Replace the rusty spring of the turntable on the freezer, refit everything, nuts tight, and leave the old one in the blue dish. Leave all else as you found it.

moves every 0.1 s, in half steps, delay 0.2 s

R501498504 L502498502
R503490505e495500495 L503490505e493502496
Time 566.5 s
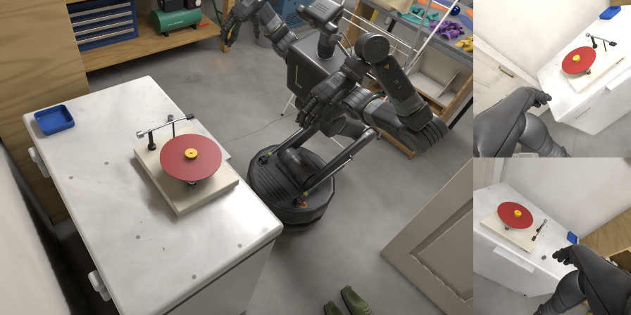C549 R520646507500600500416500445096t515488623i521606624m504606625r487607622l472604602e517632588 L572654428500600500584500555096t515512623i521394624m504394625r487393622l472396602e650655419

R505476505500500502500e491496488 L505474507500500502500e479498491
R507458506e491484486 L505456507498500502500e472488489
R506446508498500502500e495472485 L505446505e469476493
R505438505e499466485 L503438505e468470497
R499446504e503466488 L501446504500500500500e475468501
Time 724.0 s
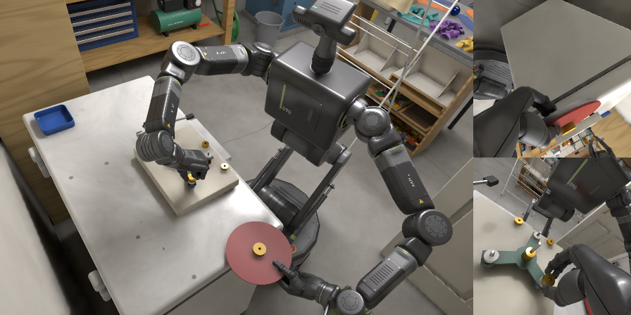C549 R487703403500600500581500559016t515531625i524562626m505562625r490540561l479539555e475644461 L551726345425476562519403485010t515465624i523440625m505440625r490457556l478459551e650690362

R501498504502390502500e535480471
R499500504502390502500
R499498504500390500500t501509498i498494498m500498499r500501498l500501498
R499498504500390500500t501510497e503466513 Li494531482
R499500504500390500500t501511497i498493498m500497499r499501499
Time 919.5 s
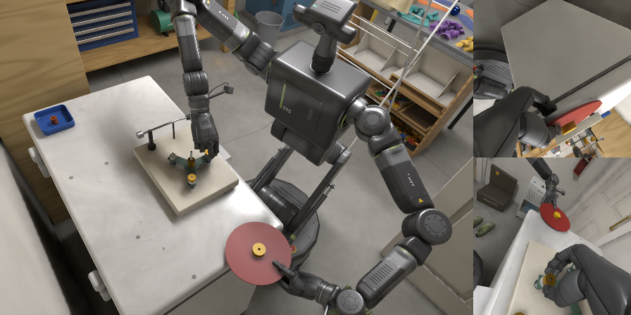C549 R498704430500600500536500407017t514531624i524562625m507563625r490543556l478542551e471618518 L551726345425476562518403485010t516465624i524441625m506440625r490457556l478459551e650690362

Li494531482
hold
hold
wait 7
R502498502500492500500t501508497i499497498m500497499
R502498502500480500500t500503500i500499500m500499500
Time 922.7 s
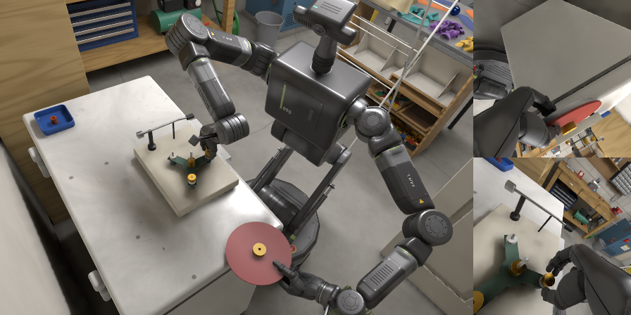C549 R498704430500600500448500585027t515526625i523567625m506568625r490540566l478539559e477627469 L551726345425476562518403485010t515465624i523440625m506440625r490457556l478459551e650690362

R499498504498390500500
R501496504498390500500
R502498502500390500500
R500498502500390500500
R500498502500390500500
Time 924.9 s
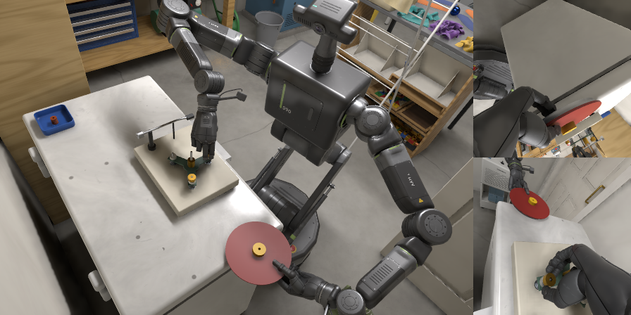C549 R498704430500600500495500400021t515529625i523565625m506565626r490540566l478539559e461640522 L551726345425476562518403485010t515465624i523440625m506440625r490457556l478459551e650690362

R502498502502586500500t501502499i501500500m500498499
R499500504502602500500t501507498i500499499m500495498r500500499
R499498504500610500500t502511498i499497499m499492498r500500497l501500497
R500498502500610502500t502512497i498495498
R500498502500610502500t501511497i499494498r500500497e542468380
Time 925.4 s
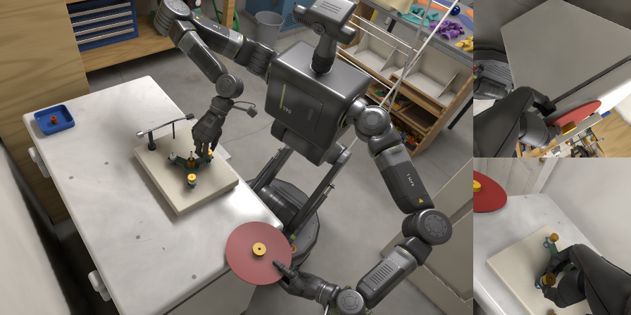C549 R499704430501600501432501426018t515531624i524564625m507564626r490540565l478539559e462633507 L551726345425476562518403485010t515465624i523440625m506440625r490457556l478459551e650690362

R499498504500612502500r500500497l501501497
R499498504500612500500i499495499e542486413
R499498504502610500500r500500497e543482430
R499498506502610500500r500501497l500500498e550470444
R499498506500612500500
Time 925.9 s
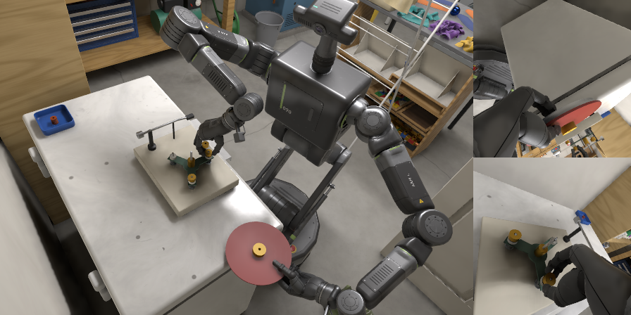C549 R499704429501600500403501526016t515532624i524563625m506563626r490540560l479540554e474626476 L551726345425476562518403485010t515465624i523440625m506440625r490457556l478459551e650690362

R501498506500610500500e517504469
R501498506500612500500t500511497r500501498l500501498 Lt506455472
R501498506500610500500
R501498506500610500500e489514502
R501498506500610500500r499501499l500501499e478520514
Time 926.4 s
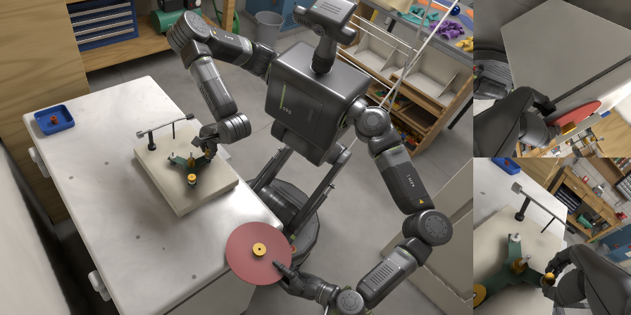C549 R498704429500600500460500591016t516531624i524563625m506562626r490541557l479540552e479625469 L551726345425476562518403485010t515465624i523440625m506440625r490457556l478459551e650690362

R503498507500610500500
R503498507498610498500
R503496507498610498500
R503496505498612500500
R503498505500612500500e459520581
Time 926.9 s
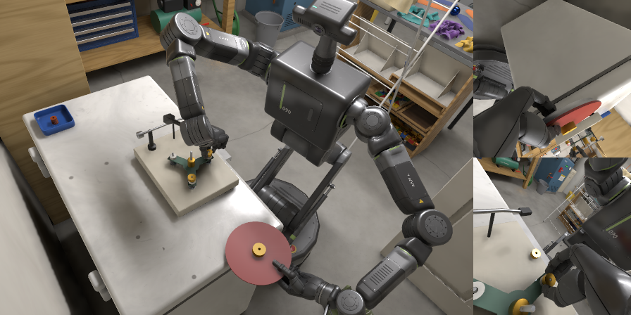C549 R498704429500600500554500584017t515531625i524562625m506562625r490542556l478542551e473629474 L551726345425476562518403485010t515465624i523440625m506440625r490457556l478459551e650690362

R503498505498610500500
R503498505498610500500e465522601
R503496505498610500500e474518603
R501498504498612500500e482518607 Li495531483
R502498502498612502500e491512601
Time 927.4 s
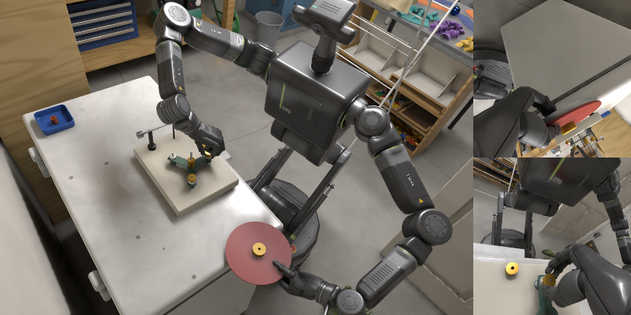C549 R498704430500600501600500491017t514530624i524562625m506562626r490542556l478542551e463633500 L551726345425476562518403485010t515465624i523440625m506440625r490457556l478459551e650690362

R502496502498608502500
R503496503496590499500
R503496503496570499500
R502496502498560500500
R502498502500554500500e539434499
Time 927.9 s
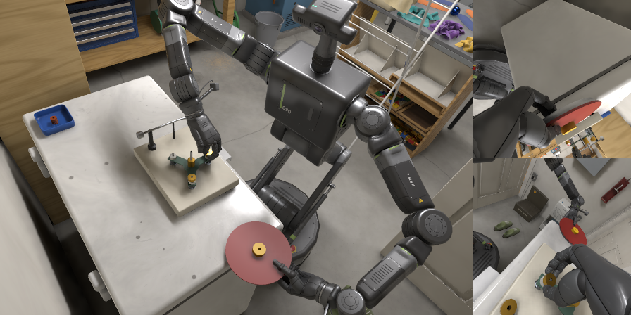C549 R498704430500600500559500419017t513531624i524562625m506563626r490542556l478542551e465628518 L551726346425476562518403485010t515465624i523441625m506440625r490457556l478459551e650690362

R502496502500536500500e525460498
hold
hold
hold
hold
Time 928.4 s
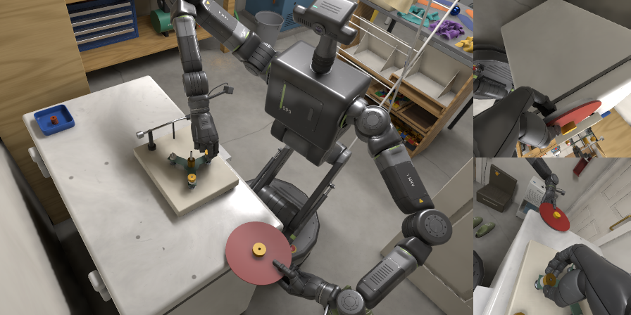C549 R498704430501600500536500407017t513531624i524562625m506563626r490542556l478542551e471619518 L551726345425476562518403485010t515465624i523441625m506440625r490457556l478459551e650690362

hold
hold
R502496500
R502494500
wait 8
Rt503512497i499495498m501495498
hold
hold
hold
hold
hold
R502496502500492500500t502508498i499497499m500497499
R502498502500480500500t500502500i500499500m500499500
R502498502498458500500t500499500i500501500m500501500
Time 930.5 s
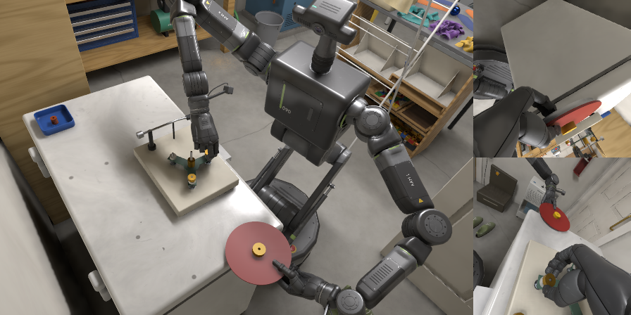C549 R498704430500600501536500407017t514530625i524562625m507563626r490542556l478542551e471619518 L551726346425476562518403485010t515465624i523441625m506440625r490457556l478459551e650690362

R502498502498434500500t499499500i500502500m500502500
R501498504500412500500t499499500i500503500m500502500
R500498502500398500500t499498500i500503500m500503500
R502498502500392498500t500497499m500503500
R502498502500390498500
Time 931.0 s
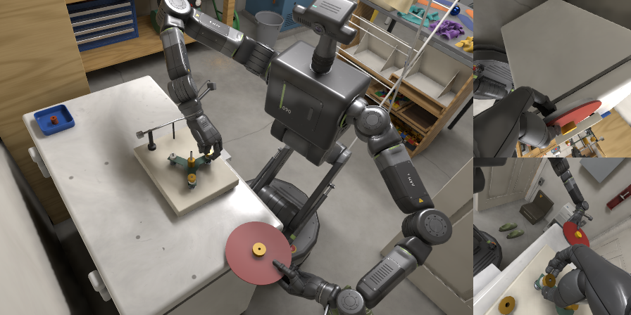C549 R498704430500600500579501439022t514527625i524565625m507565626r490542556l478542551e462634516 L551726346425476562518403485010t515465624i523441625m506440625r490457556l478459551e650690362

R502498502498390500500m500502499r500499504l500499501e504514402
R502498502498390500500t501500500i500501500l501498506
R501498504500388500500r501497505l500499504
R501500504500390500500r500499505l500499503
R499500504500392502500t500501500m500499500r500499505l501498503e528494420
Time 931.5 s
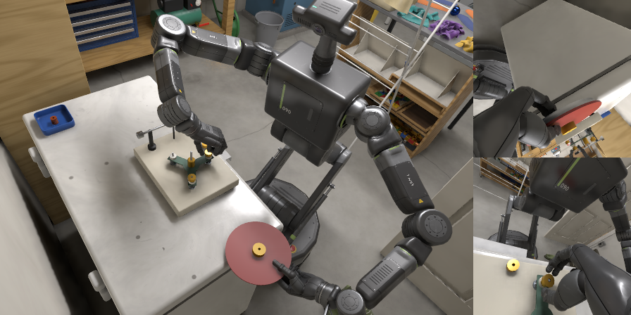C549 R499704429501600500595500532027t515525624i524566625m507568625r490541560l478540554e461641494 L551726345425476562518403485010t515465624i523441625m506440625r490457556l478459551e650690362

R499498504500390502500r500501503
R500498502500392502500r500500502e539470437
R501500504500392500500l500500501e547448447
R499498504500392502500r500500501e550436460
R499498504500390502500l500501501e549436472
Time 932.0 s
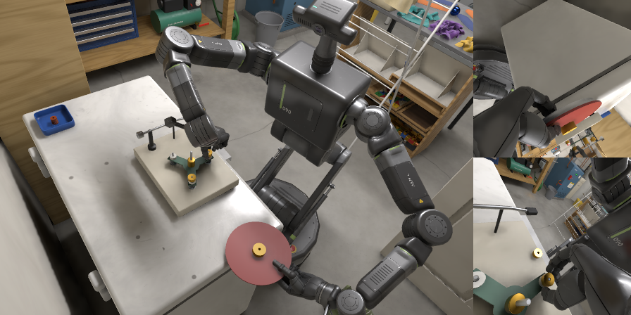C549 R499704429501600500526500597026t515526624i524567625m507567625r490540565l479538558e468640474 L551726345425476562518403485010t515465624i523441625m506440625r490457556l478459551e650690362

R499498504500390500500e538448486 Lt507454472
R499498504500390500500l500501501
R499498504500392500500e505478513
R499498504500392500500
R502496502500390500500
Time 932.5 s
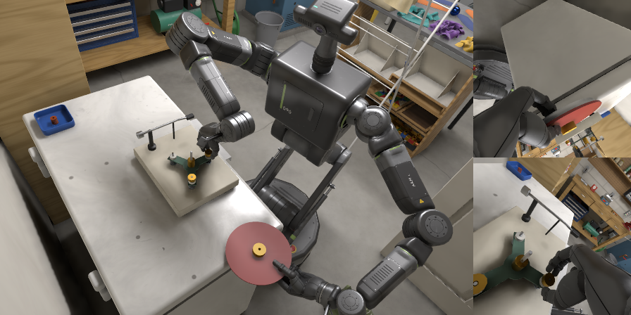C549 R498704429500600500427500568026t515526624i524567625m507567625r490540566l479539559e478625470 L551726345425476562518403485010t515465624i523441625m506440625r490457556l478459551e650690362

R502498502500390500500e476492552
R500498502498392500500
R499498504500390498500
R501498504500392500500
R501498504498392500500
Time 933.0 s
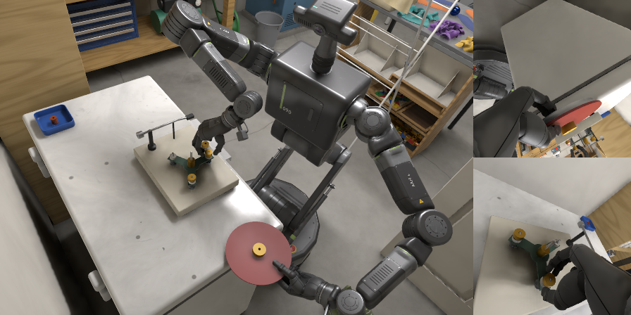C549 R499704429500600500401500486026t515526624i524567625m507567625r490540566l479539559e473624481 L551726345425476562518403485010t515465624i523441625m506440625r490457556l478459551e650690362

R500498502498390500500
R499496504498398500500
R499496504498434500500
hold
R500500500500496500500
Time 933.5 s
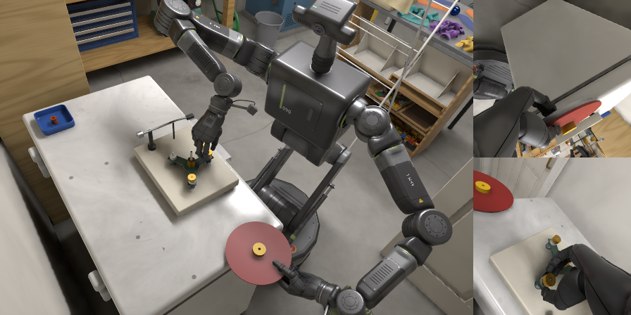C549 R499704430500600500452500413026t515526624i524567625m507567625r490540566l479539559e462634509 L551726346425476562518403485010t515465624i523441625m506440625r490457556l478459551e650690362

hold
hold
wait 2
R499500506
hold
R499500504
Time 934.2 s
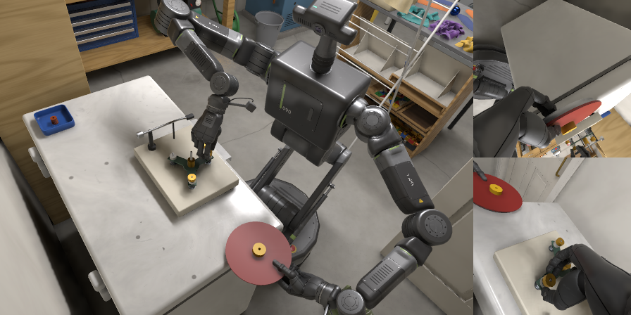C549 R499704429500600500456500410026t515526624i524567625m507567625r490540566l479539559e462635513 L551726345425476562518403485010t515465624i523441625m506440625r490457556l478459551e650690362

hold
hold
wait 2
R499498504500508500500t500502500m500498500
R499498504500520500500t500505500i500497500m500496500
R502498502500542500500m500496500e509474453
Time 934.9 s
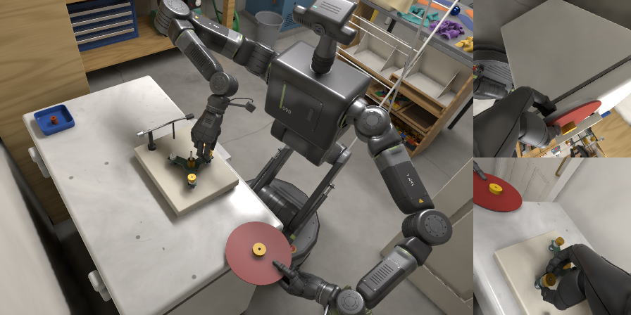C549 R498704430500600500455500410026t515526624i524567625m507567625r490540566l479539559e461636513 L551726345425476562518403485010t515465624i523441625m506440625r490457556l478459551e650690362

R502498502500566500500t500504500i500497500m500496500
R502498502500588500500t500499500i500496500m500498500
R502498502500602500500t501504499i499500500e539464384
R502498502502608500500t502511497i499497499m499495498r500500498l500500498
R499498504502610500500t502517495i499494498m499492497r500500497l501500497
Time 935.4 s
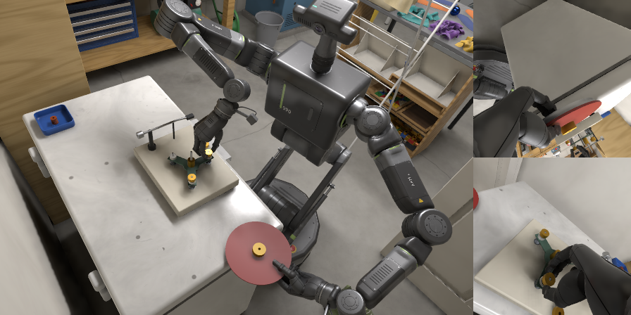C549 R498704430501600500415501447020t514529625i524564625m507564626r490540566l479539559e465630498 L551726345425476562518403485010t515465624i523441625m506440625r490457556l478459551e650690362

R499498504500612500500t503517494i499492497m499492496e540496415
R499498504500612502500t503517494i499491497r500500497l501501497e549478431
R499498504502612502500r500500497e543478446
R499496504500610500500t502517495m500494498l500500498
R497496503500610500500r500500497l500500498
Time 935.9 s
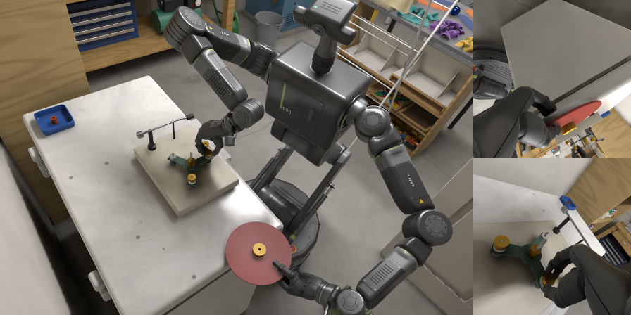C549 R499704430500600500409500541016t514532624i524563625m506561624r490540562l479540556e475625475 L551726345425476562518403485010t515465624i523441625m506440625r490457556l478459551e650690362

R497496503500612500500l500500498e500516484
R499498504500612500500
R499498506500610500500r500501498l500501498
R499496506498610500500
R499496506498610500500
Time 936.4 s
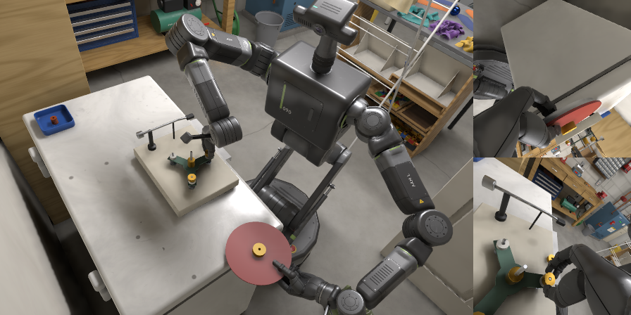C549 R499704429500600500485500599016t514531624i524563625m506561624r490540559l479540553e478627469 L551726345425476562518403485010t515465624i523441625m506440625r490457556l478459551e650690362

R499498506498610500500t504518494r500501499l500501499
R501498506500612498500
R501496506500610498500
R501496506498610500500m500495498r499501499e462514586
R501496506498612500500e464516596
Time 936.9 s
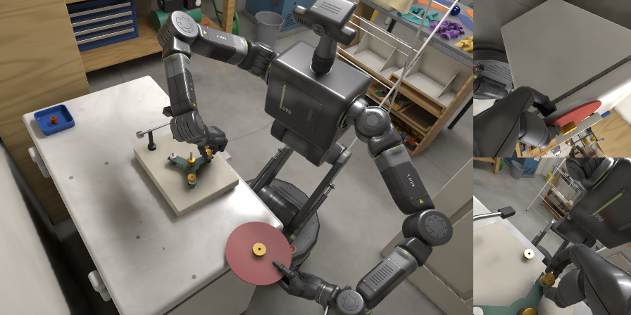C549 R498704429500600501580500560016t513531624i524562624m506561624r490542557l478542551e469630482 L551726345425476562518403485010t515465624i523441625m506440625r490457556l478459551e650690362

R501498506498612500500e469520602
R503498507500610500500e478514604
R503496507498610500500e485520603
R503496505498612500500e494512599
R503496505498604500500t508518494r500501499
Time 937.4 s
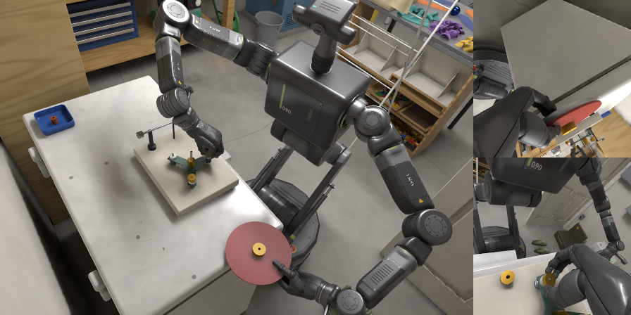C549 R498704429500600501597501475015t511531624i524562624m506562625r490542556l478542551e463633502 L551726345425476562518403485010t515465624i523441625m506440625r490457556l478459551e650690362

R503496505496566499500
R503496503496528501500
R503496503
hold
Rt510518494m500492497
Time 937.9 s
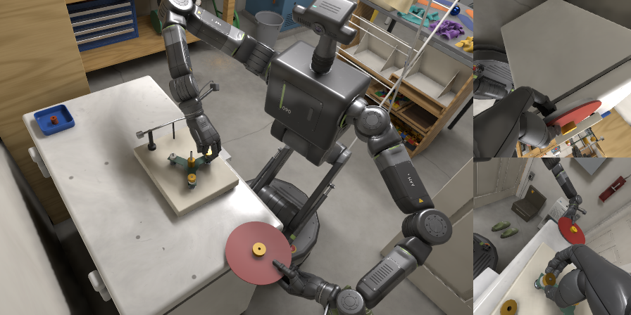C549 R498704430501600500566500424015t511532624i524562624m506563625r490543556l478542551e464631518 L551726346425476562518403485010t515465624i523441625m506440625r490457556l478459551e650690362

hold
hold
hold
hold
Rt511518494
hold
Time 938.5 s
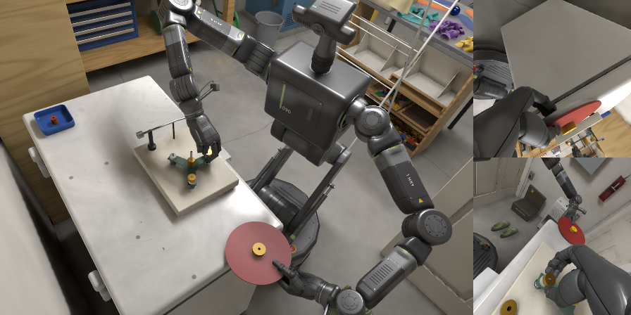C549 R498704430500600500566500424016t511532624i524562624m506563625r490543556l478542551e464631518 L551726345425476562518403485010t515465624i523441625m506440625r490457556l478459551e650690362

hold
hold
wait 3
Rt511519494i498492498
hold
hold
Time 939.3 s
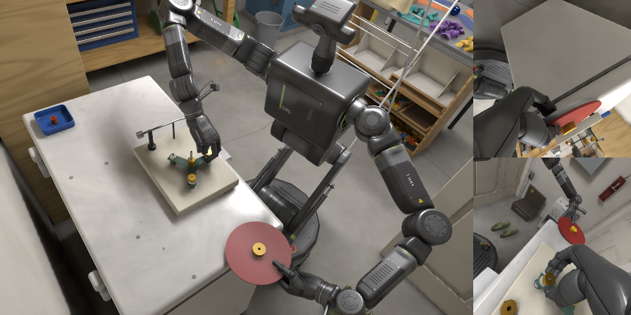C549 R498704430500600500566500424016t512532624i524562624m506562625r490543556l478542551e464631518 L551726345425476562518403485010t515465624i523441625m506440625r490457556l478459551e650690362

hold
hold
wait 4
Rt512519494
hold
hold
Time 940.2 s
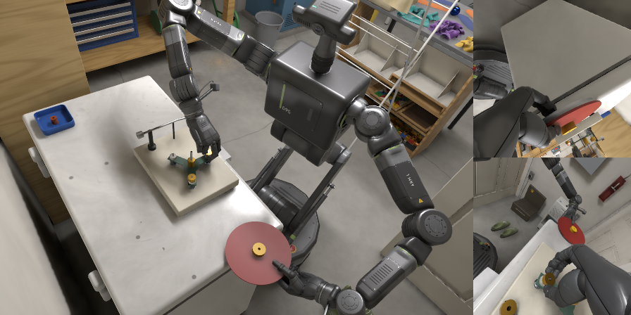C549 R498704430500600500566500424016t513532624i523563625m506562625r490543556l478542551e464631518 L551726345425476562518403485010t515465624i523441625m506440625r490457556l478459551e650690362

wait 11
Rt507513496i499494498m500495498
Rt502504499i500498499m500499499
Rt500499500i500501500m500501500
Rt501499500i500502500m500501500
Rt501499500i500502500m500502500
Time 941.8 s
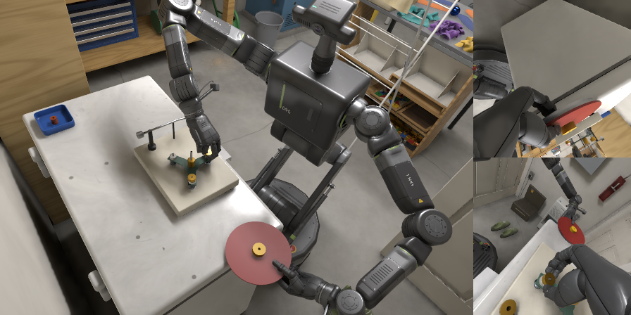C549 R498704429500600500566500424017t514531624i524563625m506562625r490543556l478542551e464631518 L551726345425476562518403485010t515465624i523441625m506440625r490457556l478459551e650690362

Rt502498500i500503500m500502500
Rt502496500i500504500m500505500r500499502l500499501
Rt502495500r500498504l500498504
R500498502500500500500t501497500r500499503l501497504
Rr500499506l501499505
